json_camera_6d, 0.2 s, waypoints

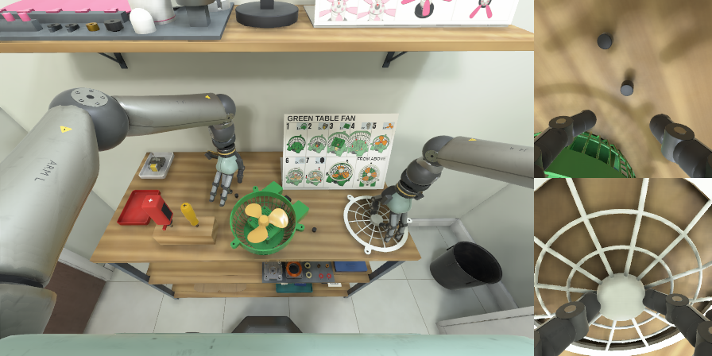R 398 143 735, -15 69 71, 28 72 -64, 32, tips 0 -27 144, 23 78 145, 0 23 146, -23 77 145. L -121 25 771, 6 74 67, 48 -61 63, 43, tips 0 31 145, 23 -102 129, 0 -30 147, -23 -103 129. Base. Head 0 50. Camera 696, 0 -64 -77
{"right": {"position": [0.398, 0.143, 0.735], "rotation": [0.949, -0.103, 0.297, 0.278, 0.716, -0.640], "gripper": 0.032, "thumb": [0.000, -0.027, 0.144], "index": [0.023, 0.078, 0.145], "middle": [0.000, 0.023, 0.146], "ring": [-0.023, 0.077, 0.145]}, "left": {"position": [-0.121, 0.025, 0.771], "rotation": [-0.875, -0.286, 0.392, 0.481, -0.613, 0.627], "gripper": 0.043, "thumb": [0.000, 0.031, 0.145], "index": [0.023, -0.102, 0.129], "middle": [0.000, -0.030, 0.147], "ring": [-0.023, -0.103, 0.129]}, "base": [0.000, 0.000, 0.000], "head": [0.001, 0.874]}

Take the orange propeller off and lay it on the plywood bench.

{"right": {"position": [0.398, 0.146, 0.738], "rotation": [0.950, -0.103, 0.294, 0.276, 0.717, -0.640], "gripper": 0.018, "thumb": [0.000, -0.003, 0.135], "index": [0.023, 0.077, 0.145], "middle": [0.000, -0.013, 0.129], "ring": [-0.023, 0.076, 0.146]}, "left": {"position": [-0.121, 0.026, 0.771], "rotation": [-0.875, -0.290, 0.387, 0.481, -0.611, 0.629], "gripper": 0.043, "thumb": [0.000, 0.031, 0.145], "index": [0.023, -0.103, 0.130], "middle": [0.000, -0.029, 0.147], "ring": [-0.023, -0.102, 0.129]}, "base": [0.000, 0.000, 0.000], "head": [0.002, 0.873]}
